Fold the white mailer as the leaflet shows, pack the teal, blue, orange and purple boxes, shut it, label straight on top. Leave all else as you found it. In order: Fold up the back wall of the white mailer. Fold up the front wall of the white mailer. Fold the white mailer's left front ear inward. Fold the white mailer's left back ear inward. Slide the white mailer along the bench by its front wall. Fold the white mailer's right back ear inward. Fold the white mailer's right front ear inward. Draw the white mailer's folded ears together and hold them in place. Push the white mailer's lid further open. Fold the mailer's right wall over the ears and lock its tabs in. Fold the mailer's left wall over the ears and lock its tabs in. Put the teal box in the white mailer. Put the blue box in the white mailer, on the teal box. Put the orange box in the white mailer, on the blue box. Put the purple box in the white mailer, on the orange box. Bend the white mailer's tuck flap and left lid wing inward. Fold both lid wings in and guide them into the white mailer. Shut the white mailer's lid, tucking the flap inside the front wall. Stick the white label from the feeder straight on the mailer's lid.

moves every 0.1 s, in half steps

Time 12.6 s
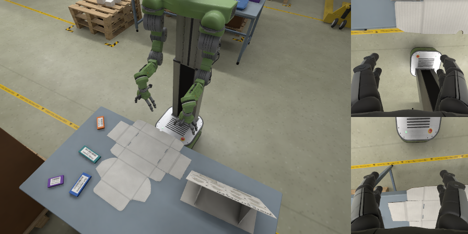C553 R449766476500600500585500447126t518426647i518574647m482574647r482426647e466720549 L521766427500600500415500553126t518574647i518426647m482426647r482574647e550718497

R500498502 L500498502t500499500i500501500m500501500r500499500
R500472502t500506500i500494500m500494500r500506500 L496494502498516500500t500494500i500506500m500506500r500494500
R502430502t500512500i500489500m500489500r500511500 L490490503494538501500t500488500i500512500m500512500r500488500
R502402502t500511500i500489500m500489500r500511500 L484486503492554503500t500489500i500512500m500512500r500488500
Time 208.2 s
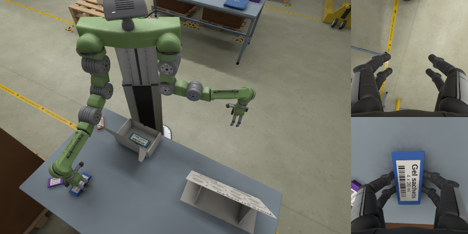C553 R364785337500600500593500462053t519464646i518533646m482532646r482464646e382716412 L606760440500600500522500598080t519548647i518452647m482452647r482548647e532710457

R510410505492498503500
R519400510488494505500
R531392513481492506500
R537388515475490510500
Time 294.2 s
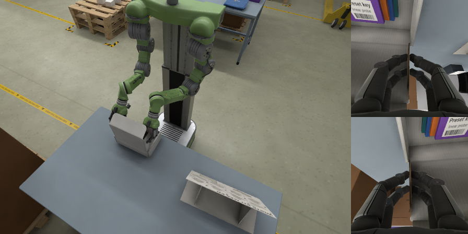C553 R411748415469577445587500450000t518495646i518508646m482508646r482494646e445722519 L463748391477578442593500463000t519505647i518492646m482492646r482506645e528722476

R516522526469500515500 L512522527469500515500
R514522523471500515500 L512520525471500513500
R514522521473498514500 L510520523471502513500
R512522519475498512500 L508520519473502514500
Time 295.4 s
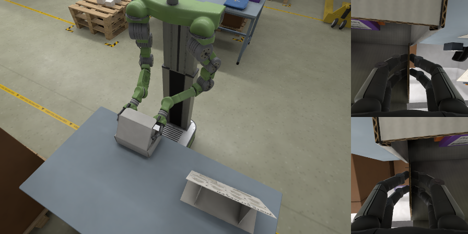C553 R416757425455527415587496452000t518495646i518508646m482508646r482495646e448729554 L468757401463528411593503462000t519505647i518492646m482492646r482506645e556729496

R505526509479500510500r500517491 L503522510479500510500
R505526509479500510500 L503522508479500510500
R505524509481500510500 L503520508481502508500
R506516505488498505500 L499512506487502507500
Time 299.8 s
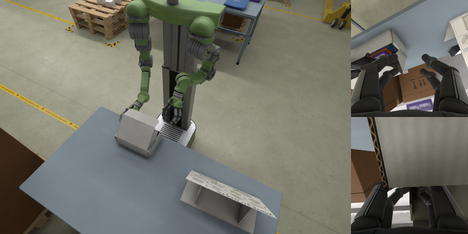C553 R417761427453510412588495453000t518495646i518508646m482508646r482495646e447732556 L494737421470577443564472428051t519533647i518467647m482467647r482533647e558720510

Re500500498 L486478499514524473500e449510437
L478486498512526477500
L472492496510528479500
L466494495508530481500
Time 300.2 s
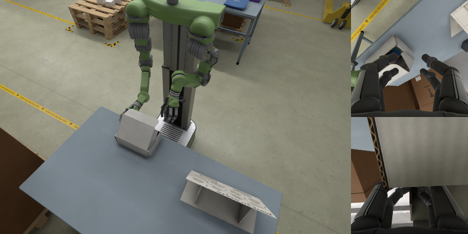C553 R417761427453510412588495453000t518495646i518508646m482508646r482495646e447732556 L490734421475586455543468415051t519533647i518467647m482467647r482533647e548721498

L464496495508532483500
Rr500517492 L464496493508532483500
L464494493508530483500
L464494495506530482500
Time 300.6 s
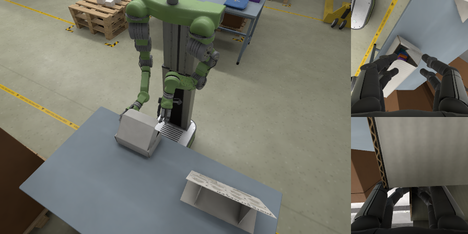C553 R417761427453510412588495453000t518495646i518508646m482508646r482495646e447732556 L482733420478591466517469406051t519533647i518467647m482467647r482533647e540719488

L464496497505532484500
L464496495507532485500
L464494495508530483500
Re500502498 L464494495508532483500e465464469
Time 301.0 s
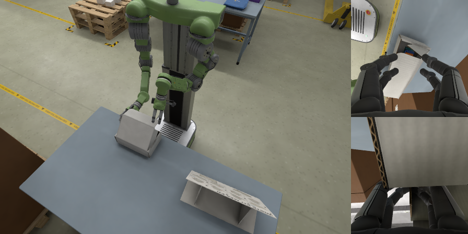C553 R417761427453510412588495453000t518495646i518508646m482508646r482495646e447732556 L475732419483595475490474404051t519533647i518467647m482467647r482533647e532714480

Re500504500 L464496495507532485500e468460473
L462496497507530485500
L460498498507528485500
L449504506511524485500
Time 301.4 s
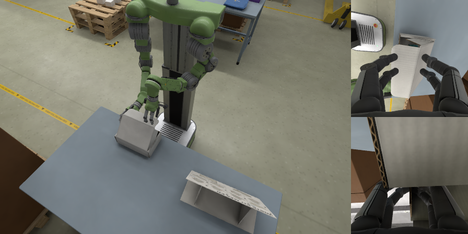C553 R417761427453510412588495453000t518495646i518508646m482508646r482495646e447732556 L468732419490598484468481407051t519533647i518467647m482467647r482533647e523706473

L441510513517518485500
L436518518519510488500
L438526519519504490500
L455530512515502493500
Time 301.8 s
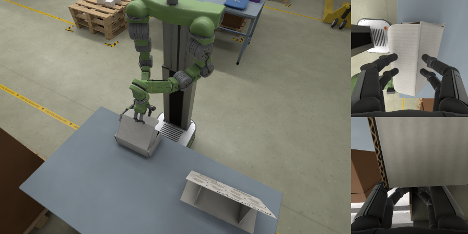C553 R417761427453510412588495453000t518495646i518508646m482508646r482495646e447732556 L453736422501600499456499410051t519533647i518467647m482467647r482533647e512699466

L471530505510500497500
L488520501
hold
hold
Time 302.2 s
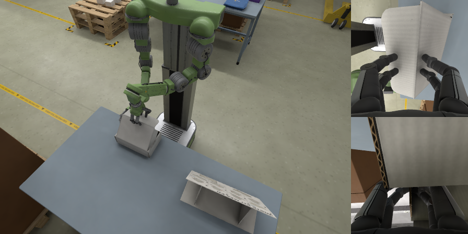C553 R417761427453510412588495453000t518495646i518508646m482508646r482495646e447732556 L449740423503600504456504410051t519533647i518467647m482467647r482533647e508699464

hold
hold
hold
R502500500500500500500
hold
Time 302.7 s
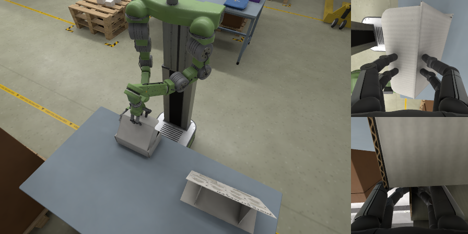C553 R417761427453510412588495453000t518495646i518508646m482508646r482495646e447732556 L449740423502600503456504410051t519533647i518467647m482467647r482533647e508699464

hold
L502500502
R502498500
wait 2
R502500502
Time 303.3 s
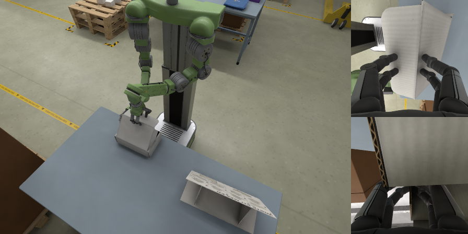C553 R417761427453510412588495453000t518495646i518508646m482508646r482495646e447732556 L449740423502600503456504410051t519533647i518467647m482467647r482533647e508699464

Rt500510495i500485493m500487494r500512495
Rt500503499i500496499m500496499r500503499
Rt500499500i500501500m500501500r500499500
Rt500499500i500501500m500501500r500499500
Rt500499499i500502499m500502499r500498499
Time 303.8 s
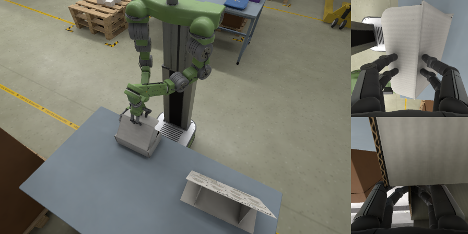C553 R417761427453510412588495453001t518492647i518509647m482510646r482493647e447732556 L449740423502600503456504410051t519533647i518467647m482467647r482533647e508699464

Rt500499499i500503499m500502499r500498499
Rt500493499i500506500m500506500r500493500
Rt500488499i500510500m500510500r500489500
Rt500488499i500507501m500508501
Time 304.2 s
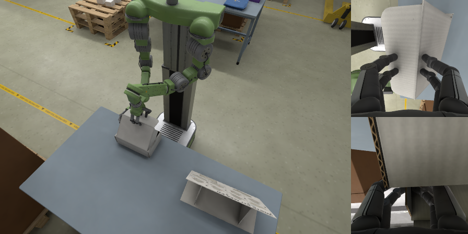C553 R417761427453510412588495453010t518487646i518513646m482514646r482489646e447732556 L449740423502600503456504410051t519533647i518467647m482467647r482533647e508699464

Rt500494500m500504500r500494500
Rt500500501m500501501
hold
hold
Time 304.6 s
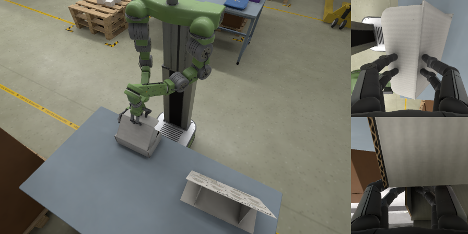C553 R417761427453510412588495453023t518480647i518519647m482520647r482481646e447732556 L449740423502600503456504410051t519533647i518467647m482467647r482533647e508699464

Rt500501500 Lr500499499
hold
R503498506
R514498523
R526498543502502500500
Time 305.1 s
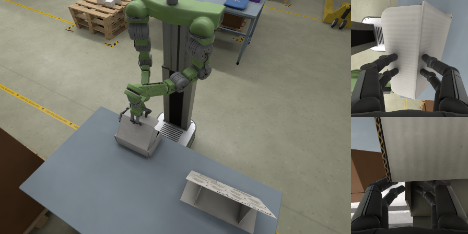C553 R419761430453511412588495453022t518481647i518519647m482519647r482481646e446731558 L449740423502600503456504410051t519533647i518467647m482467647r482533646e508699464

R531496553
R529492559502500500500
R515490560506500499500 Lr500500501
R499490558512500497500
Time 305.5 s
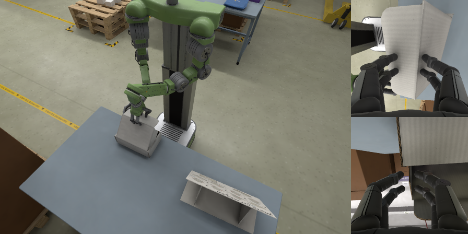C553 R423760443453515413588496452022t518481647i518519647m482519647r482481646e439726567 L449740423502600503456504410051t519534647i518467647m482467647r482533647e508699464

R479490556522500496500
R463492549529500493500t500499500i500501500m500501500r500499501
R463488533529500491500
R466484519529500491500r500499500
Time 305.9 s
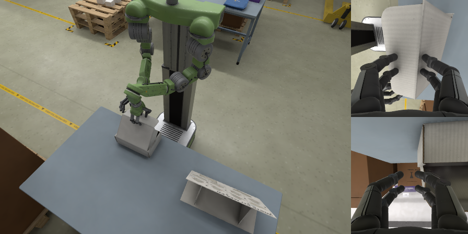C553 R417759452454533417587500451023t518480647i518519647m482520647r482480647e449719578 L449740423502600503456504410051t519534647i518467647m482467647r482534647e508699464

R468482501529500491500
R471482483531498489500e549510448
R477482470533498485500e521530428 Lt500499500
R481482462534498483500e496534411 Lr500499499
